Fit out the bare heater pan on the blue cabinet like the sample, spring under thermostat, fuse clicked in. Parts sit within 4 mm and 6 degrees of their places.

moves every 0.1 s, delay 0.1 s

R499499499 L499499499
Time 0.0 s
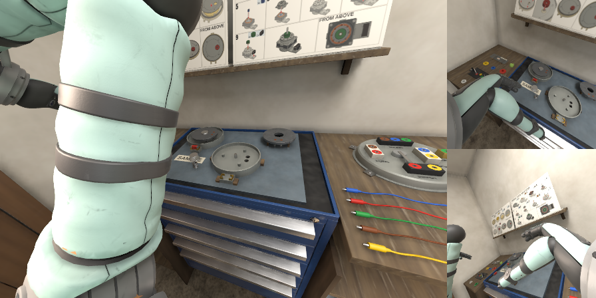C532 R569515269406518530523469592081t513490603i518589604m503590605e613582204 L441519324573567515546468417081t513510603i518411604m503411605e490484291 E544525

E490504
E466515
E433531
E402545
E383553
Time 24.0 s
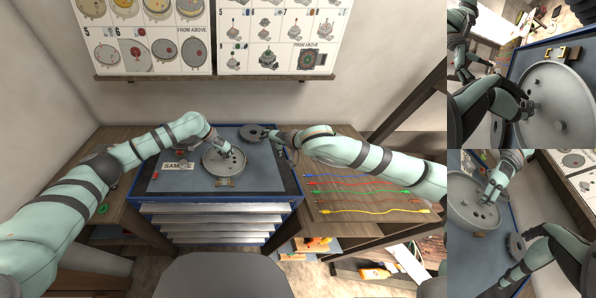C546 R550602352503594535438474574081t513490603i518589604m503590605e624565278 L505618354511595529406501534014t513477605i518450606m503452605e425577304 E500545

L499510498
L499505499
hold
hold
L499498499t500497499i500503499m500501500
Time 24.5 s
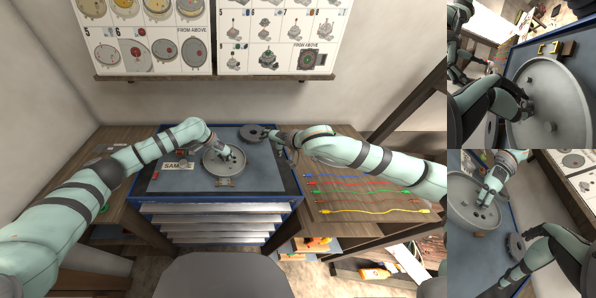C546 R550602352503594535438474574081t513490603i518589604m503590605e624565278 L505623354511595529406501534014t513477605i518450605m503452605e426579303 E500545

Lt500499500i500500501m500501500
Lt500501500i500499500m500499500
L499498499t500502500i500498500m500498500
Lt500502500i500498500m500497500
Lt500503500i500497500m500497500
Lt500507500i500491500m500489500
Lt500508500i500489500m500487500
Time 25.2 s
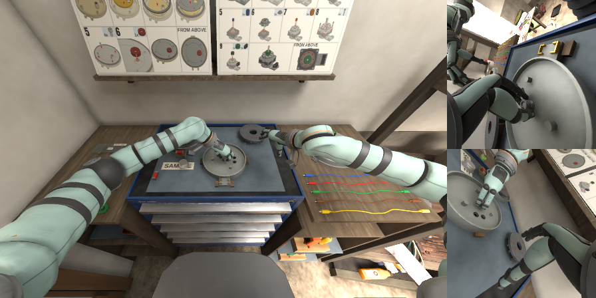C546 R550602352503594535438474574081t513490603i518589604m503590605e624565278 L505623354511595529406501534020t512480605i518447606m503449605e426579303 E500545

Lt500504500
hold
hold
Lm501499500
L500493499t500502500i500497500m501497500
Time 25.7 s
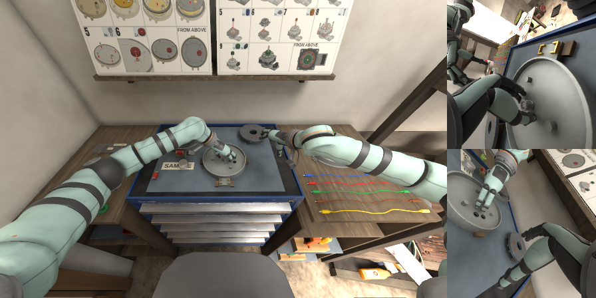C546 R550602352503594535438474574081t513490603i518589604m503590605e624565278 L505623354511595529406501533038t512486605i518436606m503436606e426579303 E500545

L499483499t500508500i500492500m500492500
L494475498m500492500
L485471497501498500500i500495499
L472474496502494500500
L458485494502490500500
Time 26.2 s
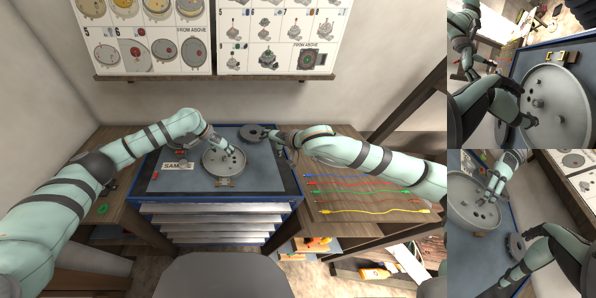C546 R550602352503594535438474574081t513490603i518589604m503590605e624565278 L501612354510595531405500531053t512493605i518428606m503428606e421575303 E500545

R498498499500500500500 L449494492502488499500
L447497492503488499500
L448499492503488500500
L451499493503488500500
L459503494503490500500
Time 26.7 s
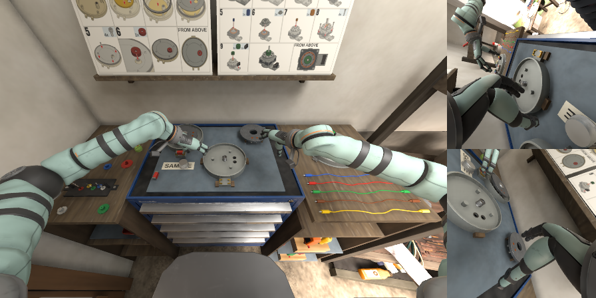C546 R550602352502594535438474574081t513490603i518589604m503590605e624565278 L474609350503593537400500508054t512494605i518428605m503427606e398572291 E500545

L471512495501494500500
L482517497500497501500
L492516499
L498511499
hold
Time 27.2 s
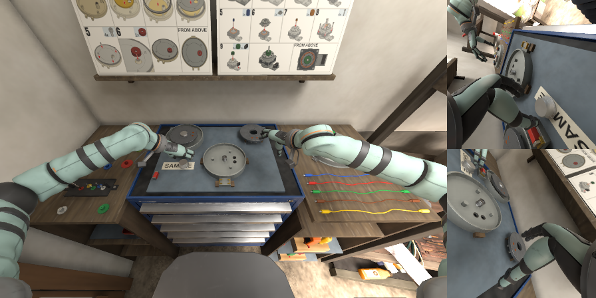C546 R550602353503594535438474574081t513490603i518589604m503590605e624566278 L462616349500592539400500500054t512494605i518428605m503427606e389574281 E500545

hold
hold
hold
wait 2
L501499500
hold
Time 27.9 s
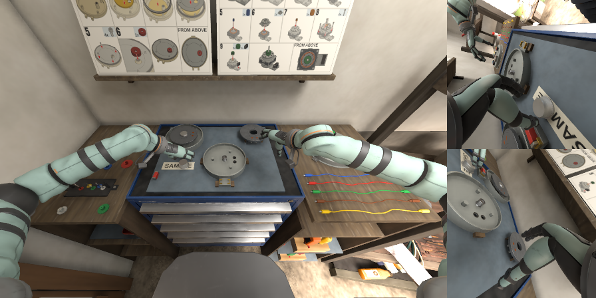C546 R550602353503594535438474574081t513490603i518589604m503590605e624565278 L462617349499592539400499500054t512494605i518428605m503427606e389575281 E500545

hold
hold
L498505499501500499500t500497500i500506501m500505500
L496511499i500506501
L497514499i500505500m500505500
L499514499t500497500i500505500m500505500
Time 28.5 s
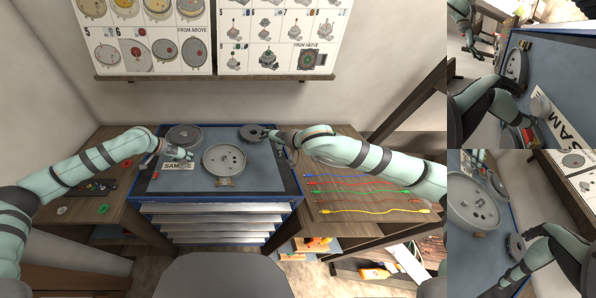C546 R550602353502594535438474574081t513490603i518589604m503590605e624565278 L461620349500592540400500500048t512492605i518432606m504431606e389576280 E500545

L500511499t500497500i500506500m500506500
L500508499t500496500i500506500m500506500
L500504499i500507500m500506500
Lt500496500i500507500m500506500
Lt500495500i500507500m500506500
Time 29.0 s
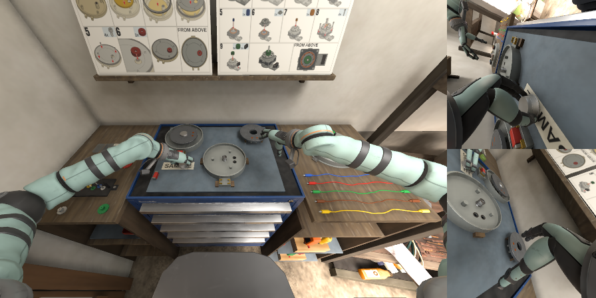C546 R550602353503594535438474574081t513490603i518589604m503590605e624565278 L461626350500592540400500500036t513488605i518440606m504439606e390580279 E500545

Lt500498499i499503499m500501499
Lt501492499i499504498m500501499
Lt501487498i499507498m500503499
L500497499t501484497i500509497m500504498
L500488499
